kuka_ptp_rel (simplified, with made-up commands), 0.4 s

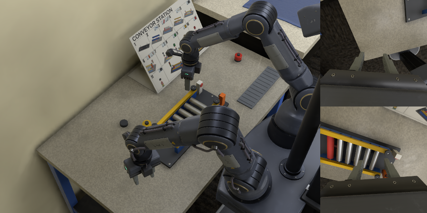R joints -33 48 -28 89 1 51 -12, 509 -100 172, 0 0 -100, 40 -91 0, 54. L joints 12 7 -14 117 -22 49 -34, 336 377 216, 0 0 -100, -36 -93 0, 48. Torso joints 581. Base. Camera -191 850 1447, 43 -47 -77, -76 -65 -3

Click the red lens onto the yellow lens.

R: PTP_REL {A1 10.24, A2 -2.53, A3 -1.25, A4 2.88, A5 -0.61, A6 -4.12, A7 -10.98}
